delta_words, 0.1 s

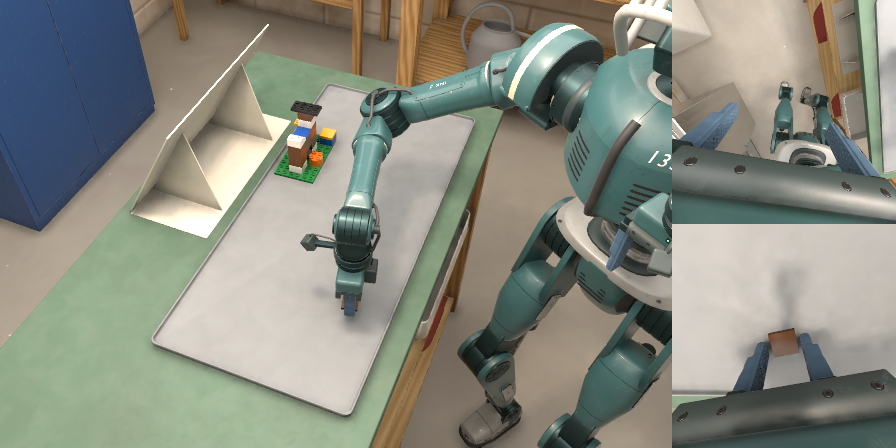R 27 1068 776, -1 100 0, 15 1 99, 41. L 394 685 509, 0 100 0, -56 0 83, 110. Base. Camera 1089, 0 74 67, 100 0 0

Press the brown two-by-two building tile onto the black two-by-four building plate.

R down 1 L right 0 B500500500
